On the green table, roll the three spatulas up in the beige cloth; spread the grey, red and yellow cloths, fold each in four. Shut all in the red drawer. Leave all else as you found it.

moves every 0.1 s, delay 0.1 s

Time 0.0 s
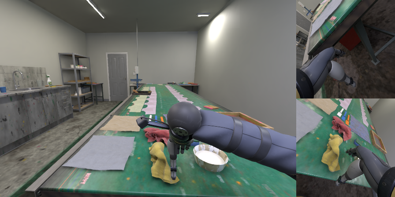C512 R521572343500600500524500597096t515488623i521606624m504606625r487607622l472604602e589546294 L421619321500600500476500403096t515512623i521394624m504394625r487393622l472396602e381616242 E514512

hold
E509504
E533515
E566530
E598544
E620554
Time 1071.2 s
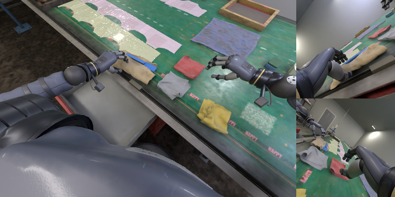C562 R567601338454577545446436554031t515524624i524569626m506570625r490540566l479539559e632568233 L468614359540581543445559440042t515481624i521424625m504425625r488424622l472422609e373582274 E522562

L497484500493500507500
L498484501493500507500
L499486502493500506500
L500488504494500506500
L501489505494500506500
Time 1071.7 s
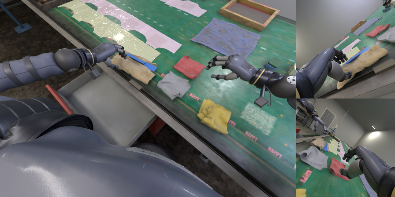C562 R567601338454577545446436554031t515524624i524569626m506570625r490540566l479539559e632568233 L466607359530590532439543434043t515482624i521424625m504425625r488424622l472422609e370563284 E522562

L501490507494500505500
L502490508494500505500
L503490509495500505500
L504490511495500505500
L505491512495500505500
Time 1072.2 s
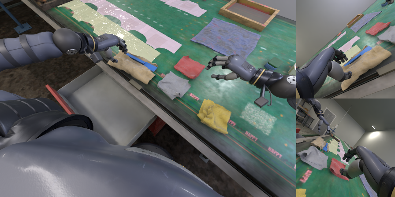C562 R567601338454577545446436554031t515524624i524569626m506570625r490540566l479539559e632568233 L467601363520596521435529430043t515482624i521424625m504425625r488424622l472422609e372555294 E522562

L505491513495500505500
L506492515495500505500e514474523
L507493516495500505500e516470524
L507493518495500505500
L508495518495500504500
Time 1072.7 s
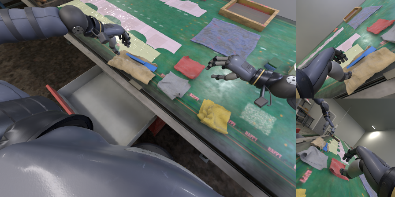C562 R567601338454577545446436554031t515524624i524569626m506570625r490540566l479539559e632568233 L470597371511599511433516427043t515482624i521424625m504425625r488424622l472422609e379542307 E522562

L507496516497500503500
L506497512498500502500
L503498506499500501500
hold
hold
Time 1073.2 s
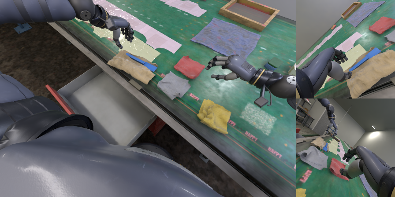C562 R567601338454577545446436554031t515524624i524569626m506570625r490540566l479539559e632568233 L473596377506600506432509427043t515482624i521424625m504425625r488424622l472422609e387532315 E522562

Lt500501500i500499500
Lt500507502i501491502m500495501r500506498l500501500
Lt500518502i502480502m501485502r500522487l503516497
Lt500525499i502478500m502476501r501533467l506535481
Lt500522497i502481497m502476499r502528454l506535463
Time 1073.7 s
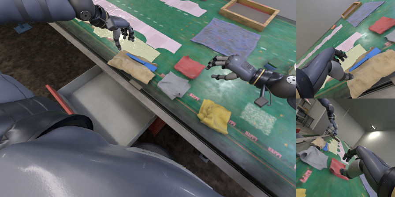C562 R567601338454577545446436554031t515524624i524569626m506570625r490540566l479539559e632568233 L473596377506600507432509427069t515495626i522408628m505414627r488441613l474433608e387532315 E522562

Lm501484498r502512461l506520458
Lr500502479l501504471
Li500497499r500499493
Lr500500498
Ll500500498
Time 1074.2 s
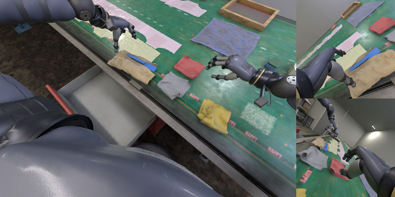C562 R567601338454577545446436554031t515524624i524569626m506570625r490540566l479539559e632568233 L473596377506600507432509427096t515512623i524395625m506394625r490460567l479461561e387532315 E522562

Re498510498
Re497516496
Re496517496
Re495517497
Re495518497
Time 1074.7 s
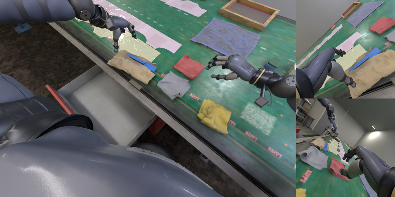C562 R567601338454577545446436554031t515524624i524569626m506570625r490540566l479539559e631573231 L473595377506600507432509427096t515512623i524394624m506394625r490460566l478461560e387532315 E522562

Rt500498500i500503500m500502500e495517497 Lt500498501i500503501m500503500
R495499501499503499500t500497500m500503500e497508500 L499500501500498500500t500490501i500511501m500511500
R489498501497506498500e502493503 L499500503500495500500t500488501i500511501m500512500
R487497501497507498500i500501500e505483506 L498500503499494501500t500487501i500511500m500512500
R488497502497506499500e506479507 L498500503499495501500i500510500m500512500
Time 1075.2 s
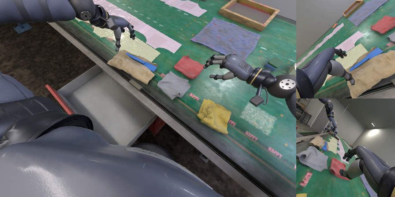C562 R564600338458579545448439559036t515521624i524572626m506572625r490540566l479539559e630578231 L473595378506600506436509424083t515503624i524406626m506405625r490460566l478461560e387532315 E522562

R489498502497506499500e506473510 L498500504500495500500i500511500m500512500
R490499502497507499500e505468513 L498501503500495500500t500497498i500510500m500512500
R488498499497506499500e503475511 L498501503500495500500t500492499i500511500m500512500
R485497499496505500500e499496509 L498501503500494501500t500490500i500511500m500512500
R486498501496507500500e495514508 L498501504500493501500t500489500i500507500m500505500
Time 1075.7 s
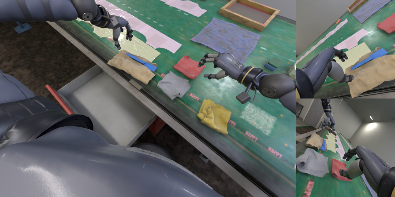C562 R558600339465582545454443568036t515521624i524573626m506573625r490540566l479539559e633564237 L471596379505600506444508418053t515491624i524423626m506424625r490460566l478461560e388531316 E522562

R488498503496509499500e493522508 L499501504499493500500t500489500i500506500m500505500
R485498504495511499500e490527512 L498502504499491500500t500489500
R479497504494513499500 L496502505500489501500t500498499i500505499m500504499r500500499
R477497504493514499500 L496503506500488501500t500499500i500501500m500501500
R478498504493514500500 L497504506499488500500t500497500i500502500m500501500
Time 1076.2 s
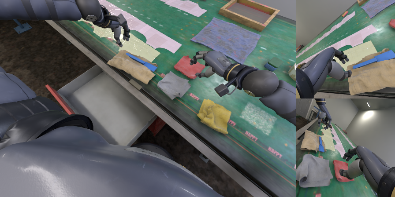C562 R549598341475587542468451581036t515521624i524573626m506573625r490540566l479539559e628575244 L470597382502600506459506409032t515479624i524432625m506432625r490460566l478461560e390530318 E522562

R479499504493513500500 L497504505499488500500t501490498i500504499m500504499r500499498l501500498
R479499504493513500500 L497503504499488501500t500499500i500499500m500499500r500499500l501500500
R479499504494514500500 L498503504499488501500t500501500r500500501
R480499504494514501500 L498504504499487500500l500500501
R481500504493513501500 L498505503499487500500i500499500
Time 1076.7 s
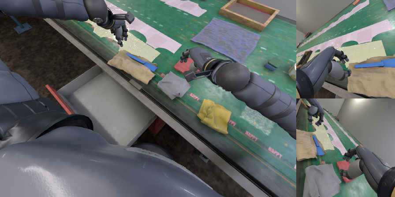C562 R536598343485592535494463593036t515521624i524573626m506573625r490540566l479539559e613585264 L468599385501600504484504401030t515476624i524431626m506431625r490460566l479461559e396527322 E522562

R481500504493513501500 L498504502499488500500e512489506
R481500503494513502500 L498504502499488500500e514489507
R482501503494513502500 L497505502499487500500e513493507
R482503504494513502500e474496525 L497506501499487500500e512496508
R482505504494513503500e474495522 L498506502499487500500e512498508
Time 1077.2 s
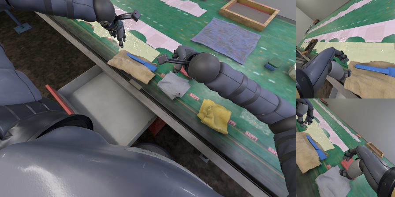C562 R527598345488595528516474595036t515521624i524573626m506573625r490540566l479539559e601586277 L467602386500600502507502400030t515476624i524431625m506431625r490460566l479461560e401523325 E522562

R482507504495513503500e473501518 L498507502499487500500e515495508
R483508503495513503500 L498508501499487500500e519490508
R484509503495513504500 L498507501499487500500
R485511504495513504500 L498507501499486500500
R484512504495513504500 L499509501499486500500
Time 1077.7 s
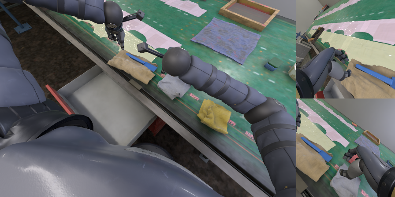C562 R517603346488597521542486590036t515521624i524573626m506573625r490540566l479539559e586587286 L466606387500600500532500405030t515476624i524431625m506431625r490460566l479461560e409520329 E522562

R484512504496513504500 L498510501499487500500
R485513504497513505500e479502506 L498509500499487500500
R486513503497512505500e483497507 L499509499499486500500
R489511502497510504500e486495507 L499508499499488500500
R492509502498508503500e490496505 L499507499500491500500
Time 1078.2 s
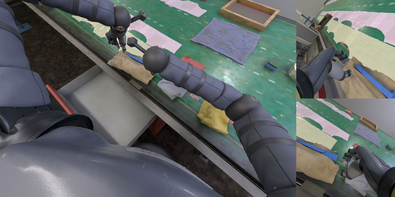C562 R509610348484597517563497578036t515521624i524573626m506573625r490540566l479539559e573589290 L465611387501600498555498417030t515476624i524431625m506431625r490460566l479461560e416521334 E522562

R495505502499505502500e494498503 L500503500500495500500
hold
hold
hold
hold
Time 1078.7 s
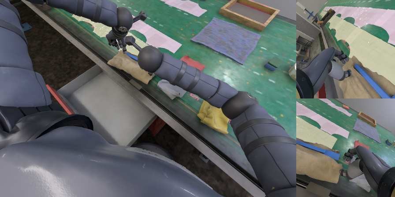C562 R507612349483597517568499574036t515521624i524573626m506573625r490540566l479539559e570588292 L465612387501600498561498420030t515476624i524431625m506431625r490460566l479461560e418522335 E522562

hold
R500502500 L500503500
R499505500e502496501 L500505500
R499508501e503494502 L499507499
R499509501e502495502 L499509500
R498510501e501496502 L500510500500499499500
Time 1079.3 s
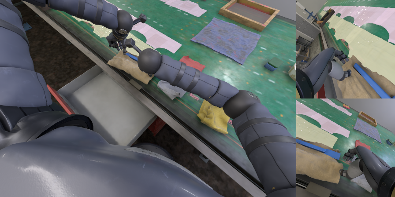C562 R507615349483597517567499574036t515521624i524573626m506573625r490540566l479539559e570587292 L464615387501600498560498420030t515476624i524431625m506431625r490460566l479461560e419523335 E522562

R498510501e500496502 L500509500
R498510501e500497501 L500509499
R498509501499500501500e500497501 L500509499
R498507500e501496502 L500508500
R499505500e501495503 L500506500
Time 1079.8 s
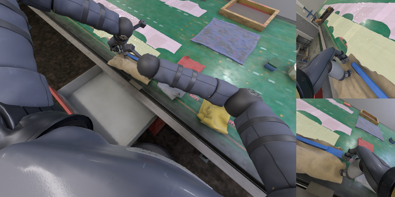C562 R505620350482597516568500574036t515521624i524573626m506573625r490540566l479539559e571585293 L464621387502600498561498421030t515476624i524431625m506431625r490460566l479461560e420526337 E522562

R500503500
hold
hold
hold
hold
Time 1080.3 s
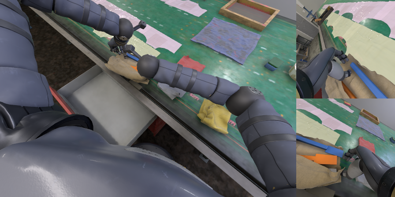C562 R505621350482597516568501574037t515521624i524573626m506573625r490540566l479539559e571584293 L464621387502600498561498421030t515476624i524431625m506431625r490460566l479461560e420526337 E522562

hold
hold
Rt500505500i500494500m500496500 Lt500496500i500505500m500505500
hold
Rt500505500i500494500m500496500 Li500505500m500505500
Rt500504500i500494500m500496500 Lt500497500i500505500m500505500
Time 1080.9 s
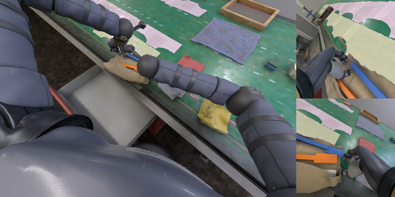C562 R505621350482597516568500574027t515526624i524567626m506569625r490540566l479539559e571584293 L464621387502600498561498421022t515472624i524435625m506435625r490460566l479461560e420526337 E522562

Rt500504500i500494500m500496500 Lt500497500i500505500m500505500
Rt500504500i500494500m500496500 Li500506500m500505500
R500500500t500504500i500494500m500496500 Lt500497500i500506500m500505500
Rt499504500i500494500m500496500 Lt500497500i500506500m500505500
Rt499504500i500494500m500496500 Lt500497500i500506500m500505500
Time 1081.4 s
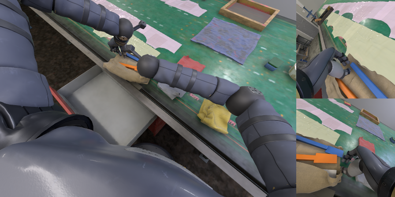C562 R505621350482597516568500574015t516531624i524558626m506563625r490540566l479539559e571584293 L464621387502600498561498421011t515469624i524443626m506442625r490460566l479461560e420526337 E522562

Rt500505500i500494500m500495500 Lt500496501i500506500m500505500
Rt500505500i500493499m500495500 Lt499496500i500506499m500505500
Rt500505500i500493499m500495500 Lt499495500i500506498m500505500
Rt500505500i500495499m500495500 Lt500494500m500505500
Rt500505500m500495500 Lt500495500m500504500
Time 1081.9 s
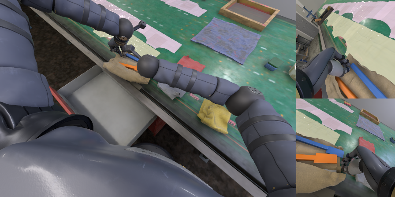C562 R505621350482597516568500574000t515538625i524549625m506556625r490540566l479539559e571584293 L464621387502600498561498421000t515463624i524452625m506450626r490460566l479461560e420526337 E522562

Rt500506500m500495500 Lt500494500
Rt500505499i499501500m500499500 Li499498501m500498499
Rm500500499r500500499l500500499 Lt500496498i499499500m500499498r500500499
Lt500497499i499499500m500499499
Rt501505499m500499500 Lt500496498i499501499m500501499l500500499
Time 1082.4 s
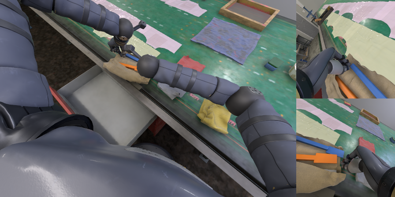C562 R505621350482597516568500574000t514541625i523548625m506552625r490540565l479539559e571584293 L464621387502600498561498421000t515459625i524450625m506449625r490460566l479461559e420526337 E522562

Rt501506498i500500499m500498500r500501498l500500499 Lt501495498i499502499m500502499r500499498l500500498
Rl500501498 Lr500500497l500500497
Rt501505498i500501500 Lr500500497
Lr500499498l501499498
Ri500501500 Lr500499498
Ll500499499
Ll500500499
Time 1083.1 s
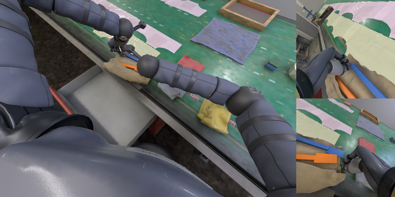C562 R505621350482597516568500574000t514541625i523548625m506551625r490541563l478540557e571584293 L464621387502600498561498421000t515458624i523450625m506449625r490459561l479460555e420526337 E522562

Rr500500499
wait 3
Ri501501500
hold
hold
Rt501504498i500502500
Rt501504499
Rr500500501
Rt501506498i501501500r499500500
R501495500t501504499i501504501m500501500e501494502 L500495500500502500500t500498499i500500501m500500499
R502486500501501500500t501495500i502511502m500508501r500500501l501500501e504483506 L499486501500505500500t500507500i501491501m500491500r500500502l500500502
R503482500t501485500i502519501m500516501r500500502l500500502e505479507 L499481501500507501500t500518501i502483501m500482502r500499503l501502503
R504485501t501482500i501520500m500517500r500499503e506483505 L499484502501510501500t500520501i501479500m500480501r500499503l501502503
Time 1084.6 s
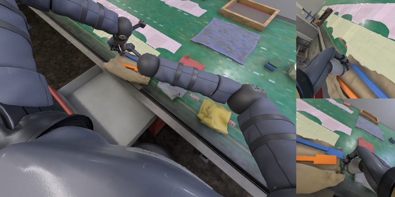C562 R506618350482597517568500573000t514540624i523550625m506553625r490541563l479540557e572580294 L464619387502600498558498419000t515459624i524448626m506447625r490459561l479460555e418525336 E522562

R504490503t500488500i500514500r500500502e505486504 L500489502501512500500i499485499m500486500r500500502l500501502
R504494504i499508499r500500502l500500501e504488503 L500494503500513500500r500500502
R504497505e504489502 L499496503500514500500r500501501l500499501
R504498505500499500500l501499501e503490502 L499497502501514500500r500501501
R504498504e503490502 L500497502501513499500
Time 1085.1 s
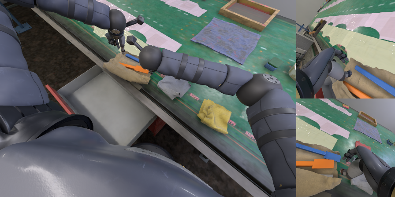C562 R508613352482597517568500573032t515524625i524570626m507570625r490540566l478540559e575573296 L464613388500600499538499408037t515479625i523427625m506427626r490459565l479461559e412523332 E522562

R503498505e503490502 L500497503500514499500
R503498505499499501500e503492501 L499498503500514499500r500500501
R503499505 L499498503501514499500
R503498506499499500500 L500498502501514499500
R503499506499499500500 L501498502500514499500
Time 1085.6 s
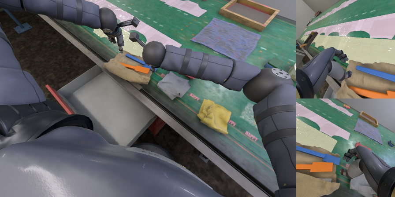C562 R510613355481597515567501574032t515524625i524571625m507570625r490540566l479539560e577568297 L464612390502600500509500400038t515479625i523427625m506427626r490460566l479461559e404524328 E522562

R502499507499499501500 L500498503500515499500
R502499508499499501500 L500499503500515499500
R502499508498498501500 L500499503500515498500
R501499508498498501500 L501499503500516498500
R501499508498498501500 L501499502500516499500
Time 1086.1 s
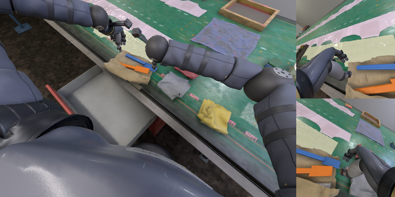C562 R511612359479597512565504576032t515524625i524571625m507570625r490540566l479539560e577568297 L464611391504600499480500402038t515479625i523427625m506427626r490460566l479461559e400525325 E522562

R501499509 L501499502500516498500
R501499510498498501500 L501499503499516498500
R500500511497498501500 L501499503499516498500
R499500512498498501500 L501499503500517498500
R499500512498497502500 L501500503499518498500
